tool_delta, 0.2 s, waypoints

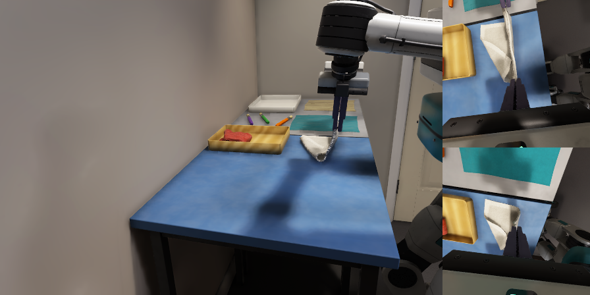R 409 292 1127, -13 96 -23, 94 5 -34, 2. L 332 291 919, 4 96 27, 94 5 -34, 3. Base. Camera 416, -3 34 94, 100 7 0

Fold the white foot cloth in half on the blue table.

R483460464501500499498 L504460460500500500498 B500500500
